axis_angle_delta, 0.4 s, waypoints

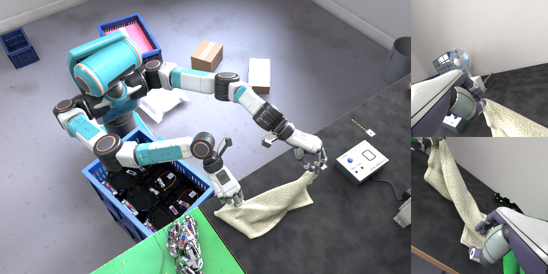R 807 136 790, 14 9 -99, 99 -2 13, 35, tips 15 23 122, 24 72 123, 6 73 123, -8 32 78, -18 32 70. L 913 364 900, 54 0 -84, -69 -58 -44, 0, tips 16 -43 120, 24 -58 122, 6 -57 122, -8 -28 64, -17 -31 56. Camera 1191 -187 1819, -51 30 -81, 55 83 -4

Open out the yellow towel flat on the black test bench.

right position: -0.8 0.1 -0.3; rotation: -0.28 0.42 0.86 3.6; gripper: 3.4; thumb: 0.0 0.0 0.0; index: 0.0 0.0 0.0; middle: 0.0 0.0 0.0; ring: 0.0 0.0 0.0; little: 0.0 0.0 0.1
left position: 0.0 0.0 0.0; gripper: 0.0; thumb: 0.2 -1.4 -0.6; index: -0.2 1.1 -0.4; middle: -0.1 0.9 -0.4; ring: 0.0 0.0 -0.2; little: 0.0 0.0 0.1
